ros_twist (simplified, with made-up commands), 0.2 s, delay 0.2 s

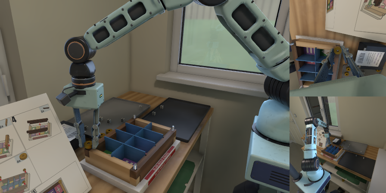R 542 275 885, 0 0 -100, 93 36 0, 29. Base. Camera 128 668 1237, 45 -82 -35, -87 -49 2

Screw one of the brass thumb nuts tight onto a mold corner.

twist: {linear: {x: 0.001, y: -0.002, z: -0.001}, angular: {x: -0.01, y: 0.01, z: -2.18}}
gripper: {position: 0.025}
cmd_vel: {linear: {x: 0.000, y: 0.000}, angular: {z: 0.00}}
